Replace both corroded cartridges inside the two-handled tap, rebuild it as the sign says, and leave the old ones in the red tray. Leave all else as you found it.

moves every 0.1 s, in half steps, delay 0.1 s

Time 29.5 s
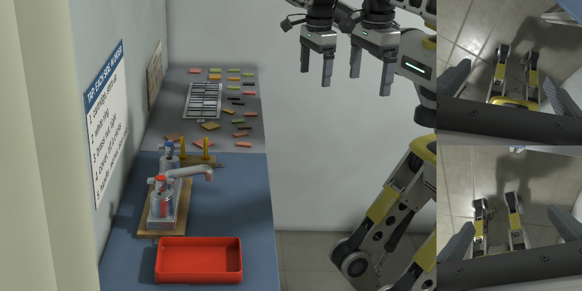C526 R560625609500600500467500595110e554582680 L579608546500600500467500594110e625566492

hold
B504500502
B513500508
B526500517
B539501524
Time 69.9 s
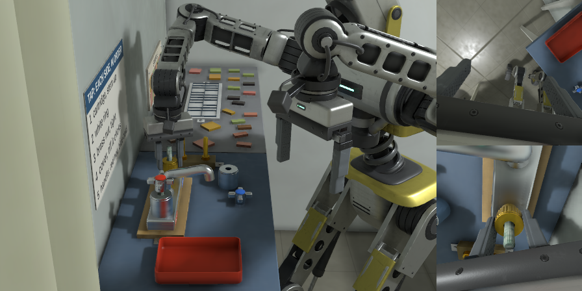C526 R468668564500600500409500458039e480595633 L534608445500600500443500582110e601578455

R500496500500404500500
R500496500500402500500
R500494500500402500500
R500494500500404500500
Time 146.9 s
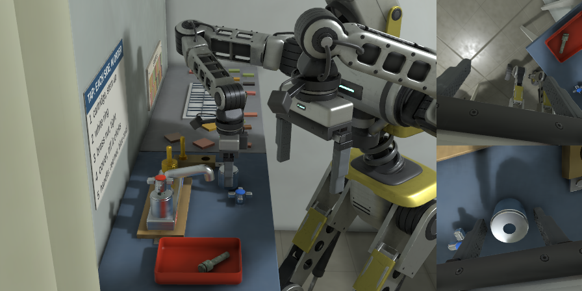C526 R504679571500600500502500600072e479606636 L534608445500600500443500582110e601578455

R500500500500500500460
R500500500500500500490
R500500500500500500490
R500500500500500500490
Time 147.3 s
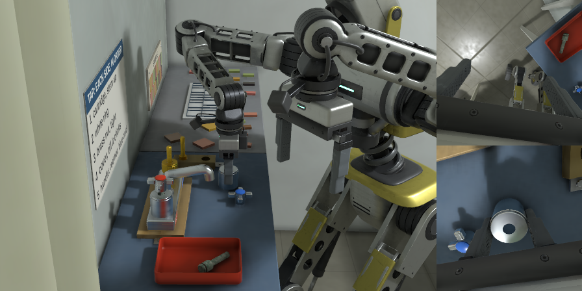C526 R504679571500600500502500600049e479606636 L534608445500600500443500582110e601578455

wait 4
R500486500
R500468500
R497442499
R493418500
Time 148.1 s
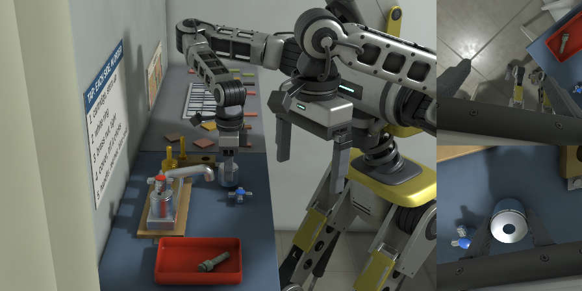C526 R504675571500600500502500600049e479605637 L534608445500600500443500582110e601578455

R482406497
R469406495e512460509
R454414492e511464507
R440424488
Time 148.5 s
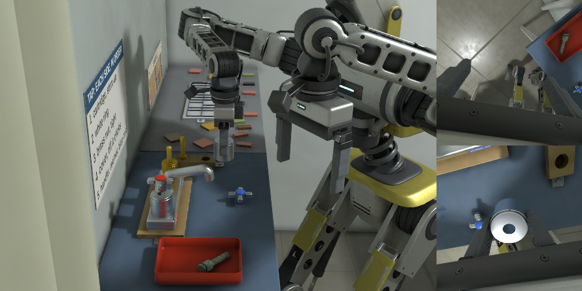C526 R501656570500600500502500600049e481597640 L534608445500600500443500582110e601578455

R426442487
R415458485
R407474482501500502500
R407490482
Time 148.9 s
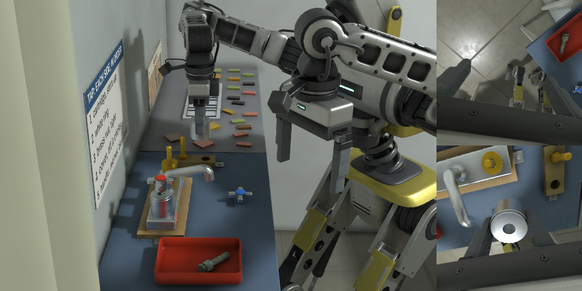C526 R485642567501600499502501600049e482594639 L534608445500600500443500582110e601578455

R427512486
R452526493e495504487
R477522497
hold
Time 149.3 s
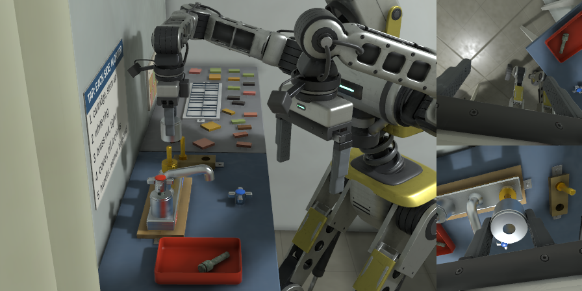C526 R469644565501600500502500600049e480594635 L534608445500600500443500582110e601578455

hold
R500500500
R500504500
R500524500
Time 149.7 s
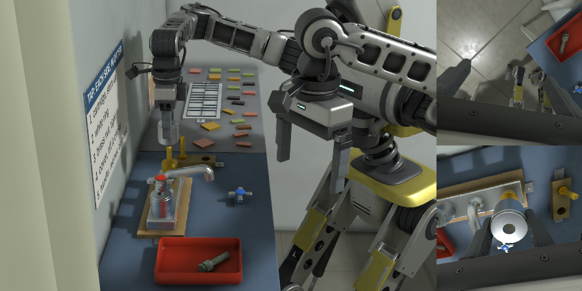C526 R468645564500600500502500600049e480594635 L534608445500600500443500582110e601578455

R500546500
R500558500
R500558500
R500546500
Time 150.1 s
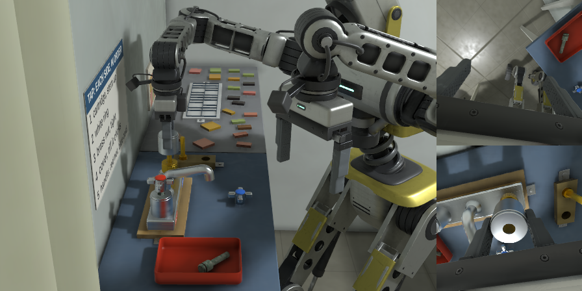C526 R468653564500600500502500600049e480598635 L534608445500600500443500582110e601578455

R500534500
R502540499
R500548500
R500544500e497512495
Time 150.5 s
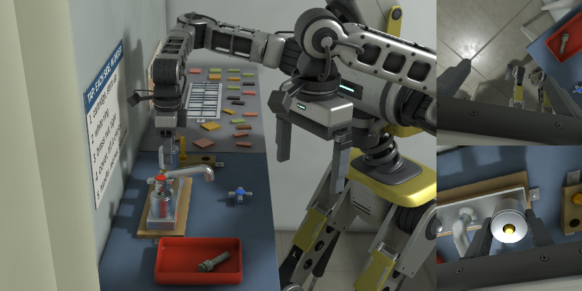C526 R468663564500600500502500600049e479601635 L534608445500600500443500582110e601578455

R500534500e499502498
R500528500e498508497
R500534500e498510497
R500538500e498512497
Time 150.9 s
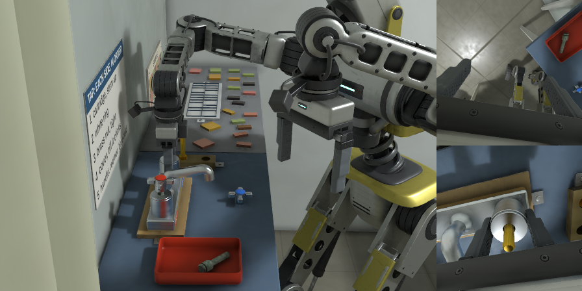C526 R468668564500600500502500600049e479603635 L534607446500600500443500582110e601578455

hold
hold
R500518500
R500502500
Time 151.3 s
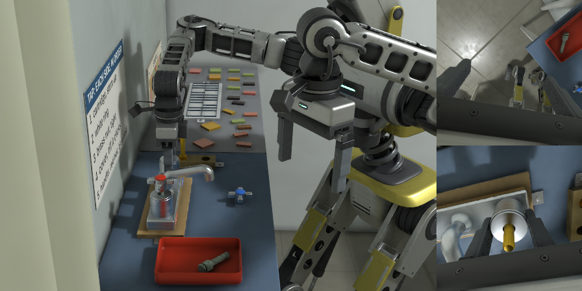C526 R468668564500600500502500600049e478603635 L535607446500600500443500582110e601578455

R500498500
hold
hold
hold
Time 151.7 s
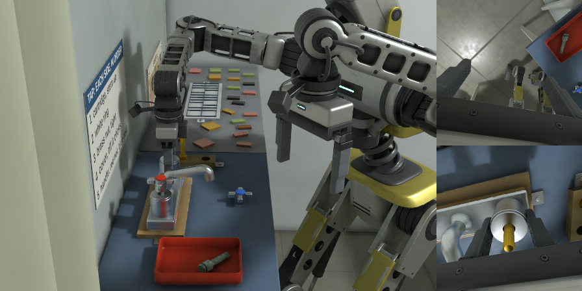C526 R468668564500600500502500600049e479603635 L534608445500600500443500582110e601578455

R500498500500500500523
hold
hold
hold
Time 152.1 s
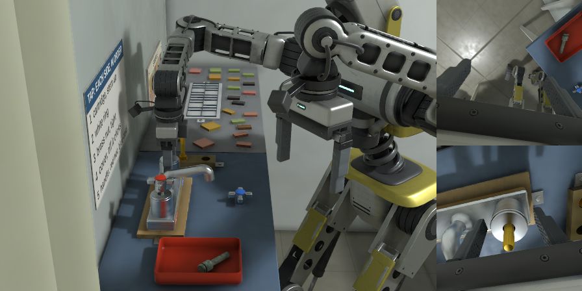C526 R468668564500600500502500600072e479603635 L534607445500600500443500582110e601578455

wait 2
R500476500
R500452500
R500436500
R503430498
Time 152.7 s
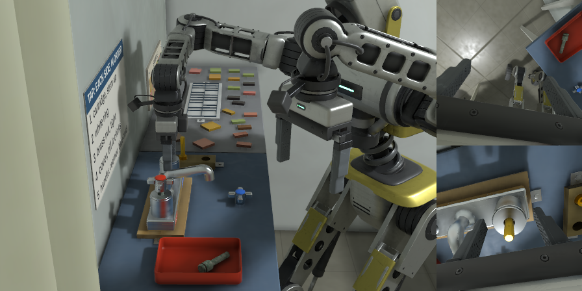C526 R468663564500600500502500600072e479601636 L534608445500600500443500582110e601578455

R525430490
R550438483502500499508e503464485
R574462476
R591486470500500500500
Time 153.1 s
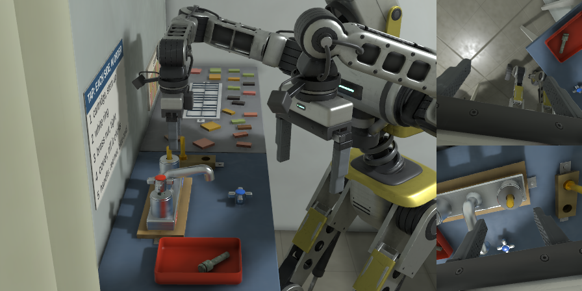C526 R474648562500600500502500600077e480595634 L534607445500600500443500582110e601578455

R598506469
R597518467
R591534470
R583548473
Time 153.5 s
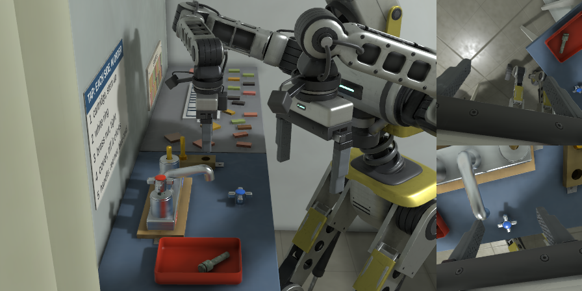C526 R494648556499600500502500600080e479592626 L534608445500600500443500582110e601578455

R568568477e491510445
R550582483e492522449
R529578490e490532467
R514562496e492532482
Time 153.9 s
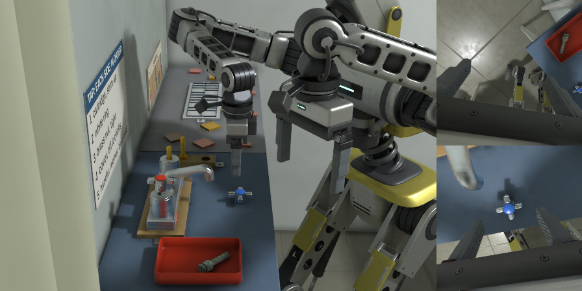C526 R509662551500600500502500600080e477594613 L534608445500600500443500582110e601578455

R504534500e496516493
hold
R499500498
hold
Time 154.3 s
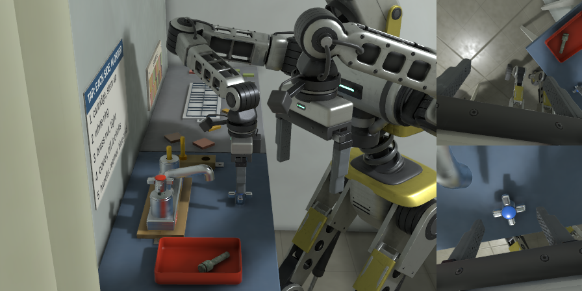C526 R511671550500600500502500600080e476598610 L534608445500600500443500582110e601578455

R500504500
R500526500
R500548500
R500554500
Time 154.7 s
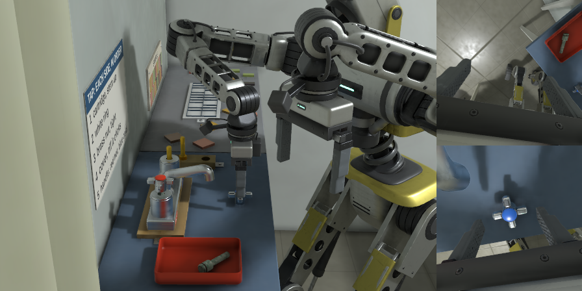C526 R511675550500600500502500600080e475599610 L534608445500600500443500582110e601578455

R500544500
R500524500
hold
hold
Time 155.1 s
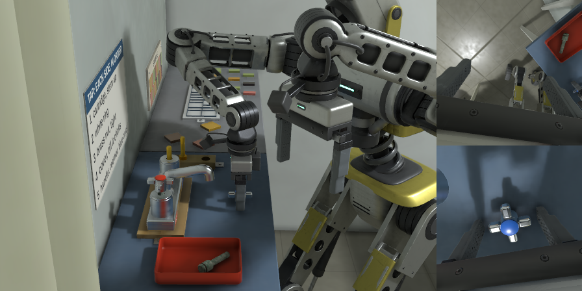C526 R511682550500600500502500600080e475605608 L534608445500600500443500582110e601578455

R500500500
R500500500500500500460
R500500500500500500460
R500500500500500500460
R500500500500500500490
R500500500500500500490
R500500500500500500490
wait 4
R500486500
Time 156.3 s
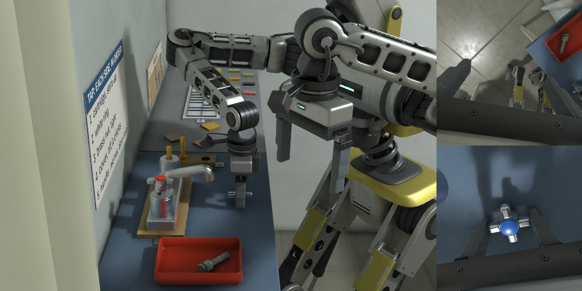C526 R511682550500600500502500600057e475605608 L534608445500600500443500582110e601578455

R500468500
R498440501
R492414502e507452524
R486402504e510446529
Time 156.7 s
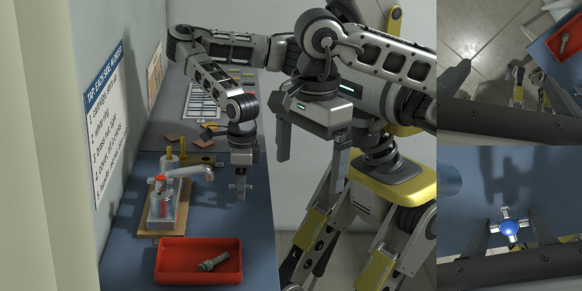C526 R511675550500600500502500600057e475601609 L534608445500600500443500582110e601578455

R479402508e511454535
R463408512e512462544
R447416517
R432432523
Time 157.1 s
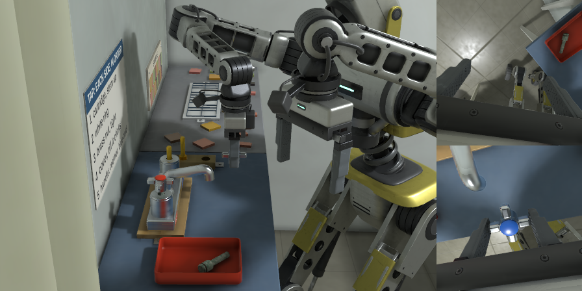C526 R506654552500600500502500600057e478591618 L534608445500600500443500582110e601578455

R419450528
R409472530
R402490531
R401500532
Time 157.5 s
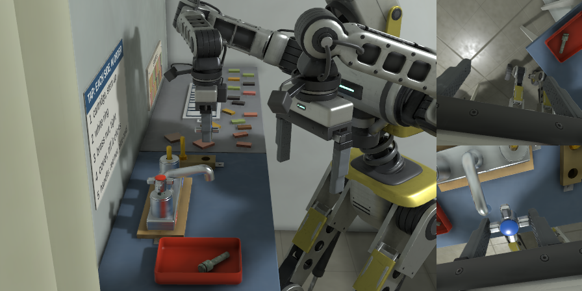C526 R489642558500600500502500600057e479591629 L534608445500600500443500582110e601578455

R409506530
R434524522e502512515
R463538512e501510509
R484528505
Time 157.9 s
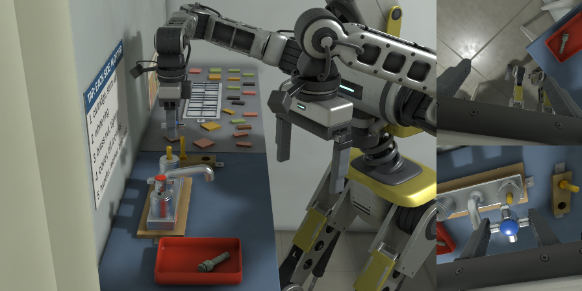C526 R470644564501600500502500600057e480595635 L534608445500600500443500582110e601578455

hold
hold
hold
hold
R502510499
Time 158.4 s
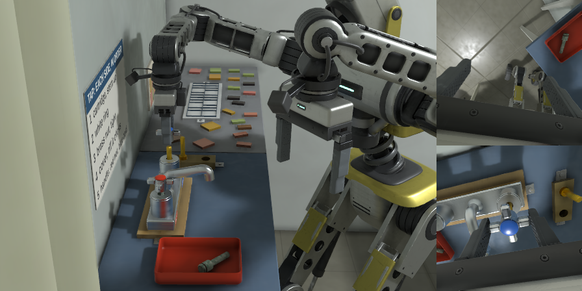C526 R468648564500600500502500600057e480596635 L534608445500600500443500582110e601578455

R502520499
R500524500
R500524500
R500526500
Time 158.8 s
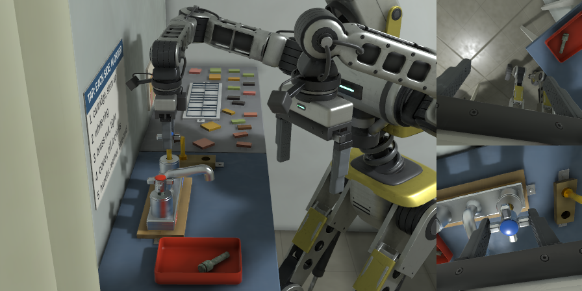C526 R468651564500600500502500600057e480597635 L534608445500600500443500582110e601578455

R500528500
R500532500
R500536500
R500536500
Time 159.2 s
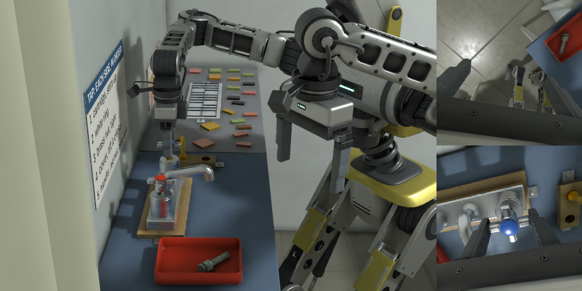C526 R468657564500600500502500600057e479599635 L534608445500600500443500582110e601578455

R500542500
R500544500
hold
hold
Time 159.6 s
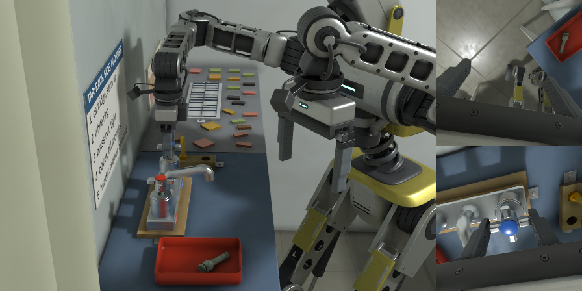C526 R468657564499600499502501600057e479600636 L535607446500600500443500582110e601578455

hold
R501522502
R501502502
R500498500
hold
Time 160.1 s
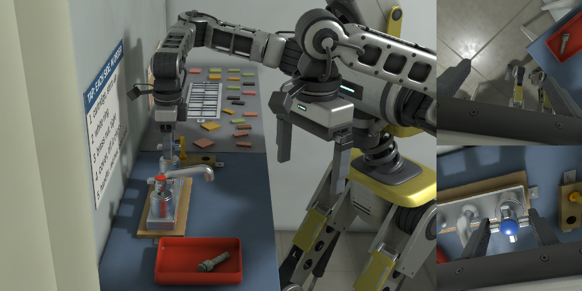C526 R468657564500600500502500600057e479600635 L534608445500600500443500582110e601578455

hold
hold
R500498500500500500523
hold
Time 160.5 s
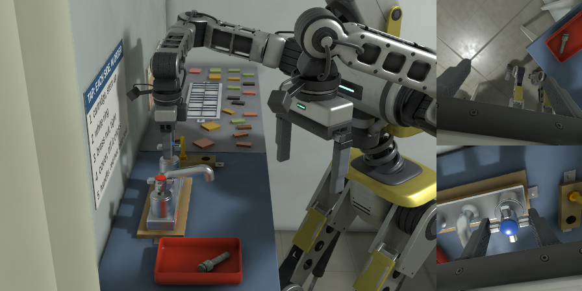C526 R468657564500600500502500600057e479600635 L534607445500600500443500582110e601578455

hold
hold
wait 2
R500470500
R501438497e504472495
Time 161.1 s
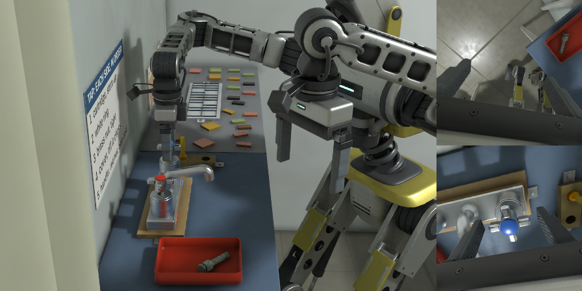C526 R468657564500600500502500600080e479600635 L534608445500600500443500582110e601578455

R501424481e501462478
R500426461
R499444434
R497466411
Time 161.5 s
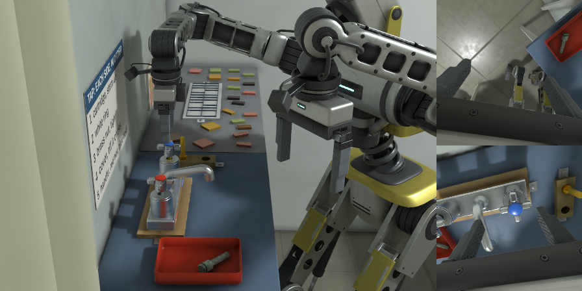C526 R468642560500600500502500600080e479593631 L534607445500600500443500582110e601578455

R499486402
R499500399
R499514402
R497528407
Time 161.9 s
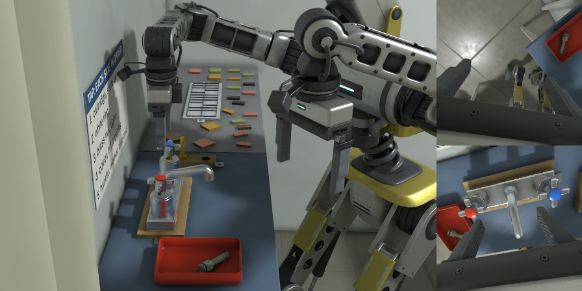C526 R468638539500600500502500600080e478589610 L534608445500600500443500582110e601578455

R498552425e507518429
R499572450e504526454
R499572475
R499560494
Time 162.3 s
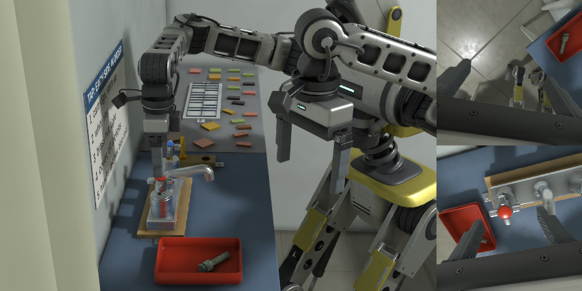C526 R467648523500600500502500600080e479593594 L534608445500600500443500582110e601578455

R500540500
R498520501
R498508501
hold
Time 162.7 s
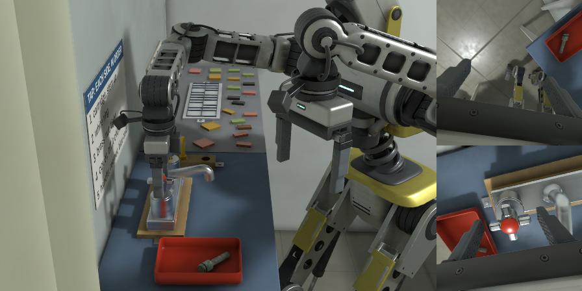C526 R467657522500600500502500600080e478598593 L534608445500600500443500582110e601578455

hold
R500500500500500500460
R500500500500500500460
R500500500500500500460
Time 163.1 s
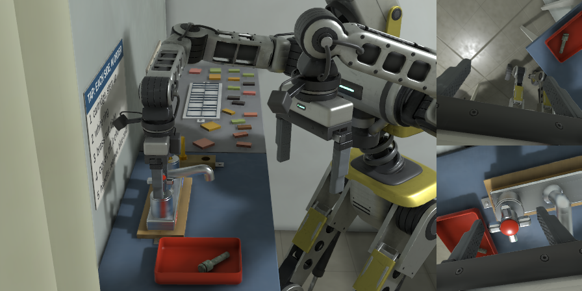C526 R467657522500600500502500600078e478598593 L534608445500600500443500582110e601578455

R500500500500500500490
R500500500500500500490
R500500500500500500490
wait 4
R500482500
R500462500
R502446499
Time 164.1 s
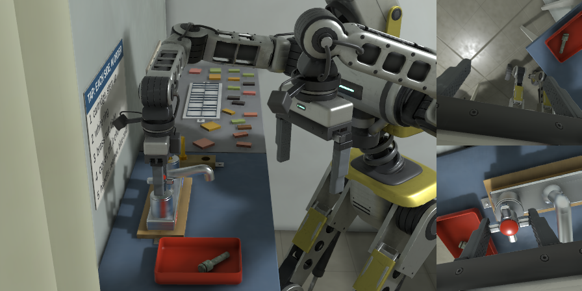C526 R467657522500600500502500600057e478597593 L534608445500600500443500582110e601578455

R503438501
R515420505
R533420513
R561446522
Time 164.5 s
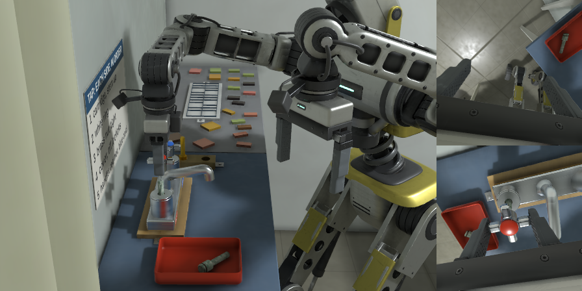C526 R469643522500600500502500600057e480591594 L534608445500600500443500582110e601578455

R587476531e501474534
R597502536e499482535
R597520536e498492529
R592542532e497504518
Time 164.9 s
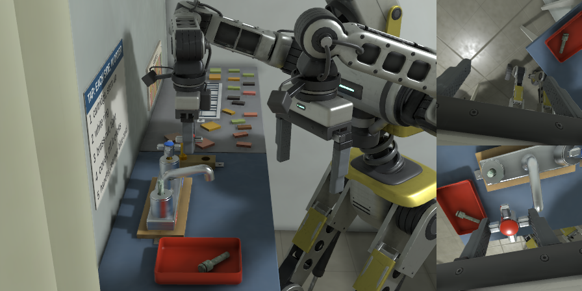C526 R486636529499600500502500600057e480585600 L534608445500600500443500582110e601578455

R584558530e494512510
R571576526e491522501
R556588521e491530492
R541598515e490538487
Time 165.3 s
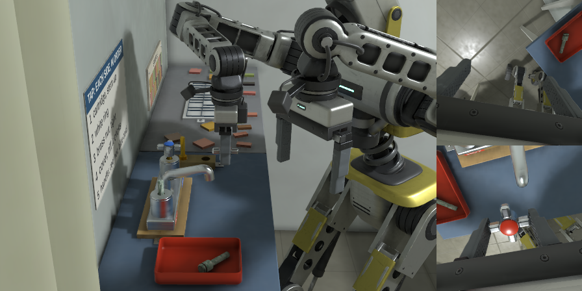C526 R504648535499600500502500600057e479587602 L534607445500600500443500582110e601578455

R528602509e490544483
R516600504e492546479
R508592502
R504568502
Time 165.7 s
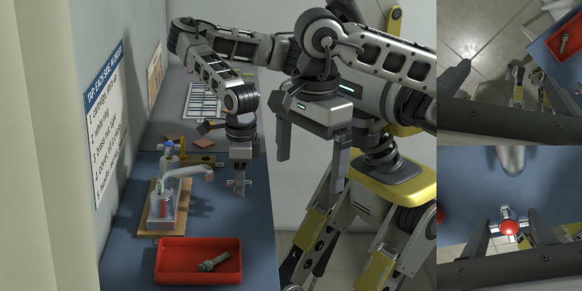C526 R510670538500600500502500600057e477597598 L534607445500600500443500582110e601578455

R501544502
R500528500
R500518500
R499508498
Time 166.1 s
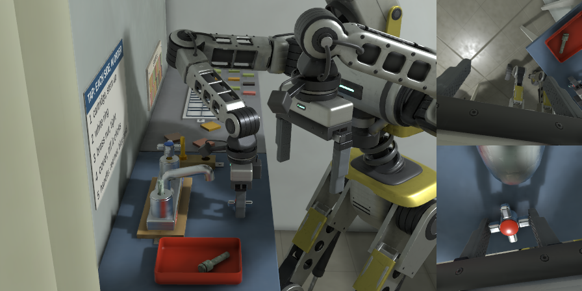C526 R511682538500600500502500600057e477603596 L534608445500600500443500582110e601578455

hold
hold
R500502500500500500523
hold
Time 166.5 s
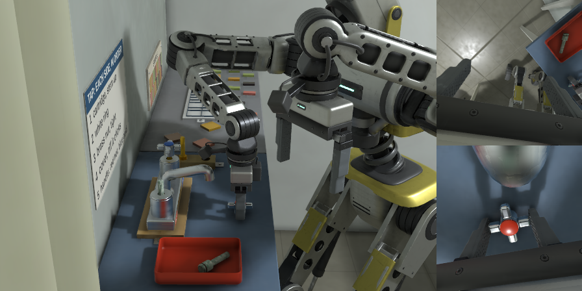C526 R511682538500600500502500600058e477604596 L534608445500600500443500582110e601578455

R500502500
hold
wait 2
R500466500
R497432499
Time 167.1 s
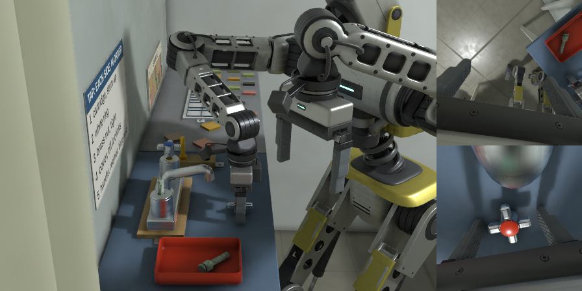C526 R511683538500600500502500600080e477604596 L534608445500600500443500582110e601578455

R494412497
R486406496500500500491
R471406489e508452521
R453412483
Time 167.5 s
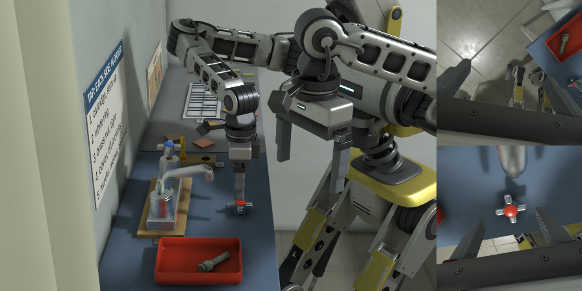C526 R509665537500600500502500600071e477595600 L534608445500600500443500582110e601578455

R435426475
R418444471
R409464467
R406480464
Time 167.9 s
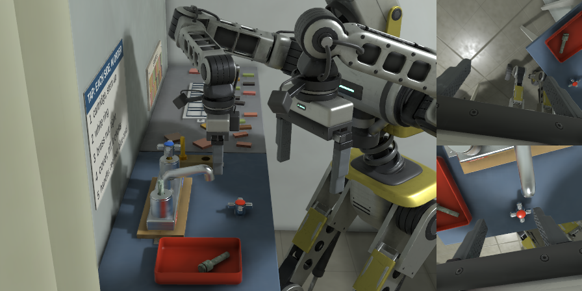C526 R496648532500600500502500600071e479589602 L534608445500600500443500582110e601578455

R403496464
R405510467e503512468
R422542473
R444570479
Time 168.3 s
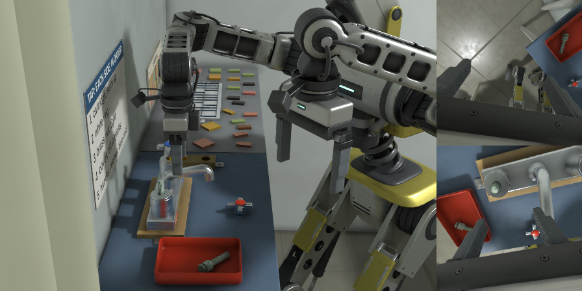C526 R475646525501600500502500600071e479592597 L534608445500600500443500582110e601578455

R470592487
R491596496
R500568500
R500530500
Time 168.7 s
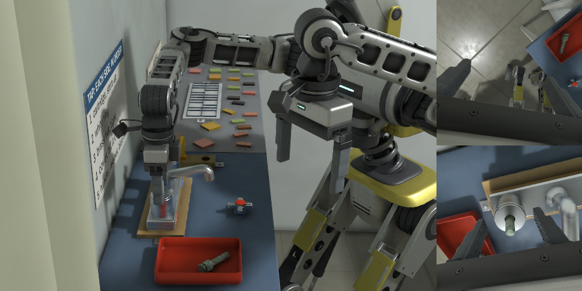C526 R467664522500600500502500600071e478601592 L534608445500600500443500582110e601578455

R500508500
hold
hold
R500500500500500500460
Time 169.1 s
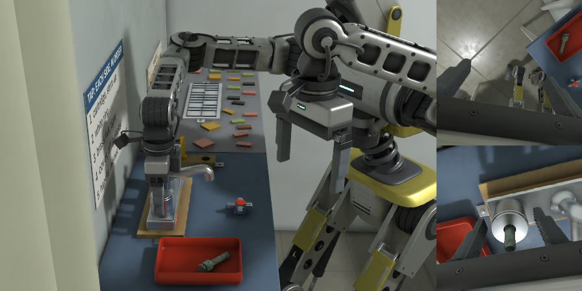C526 R467668522500600500502500600071e478603592 L534608445500600500443500582110e601578455

R500500500500500500460
R500500500500500500460
R502500499500500500490
R502500499500500500490
R502500499500500500490
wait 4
R502482499
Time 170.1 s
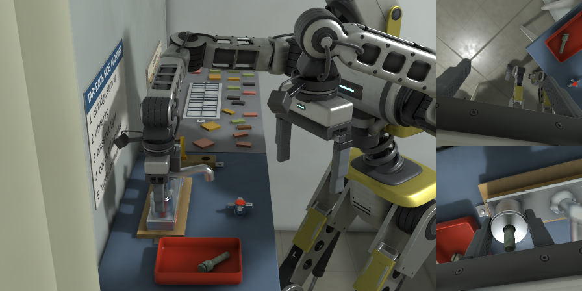C526 R467668522500600500502500600049e478603593 L534608445500600500443500582110e601578455

R502462499
R500438500
R498428501
R498418501
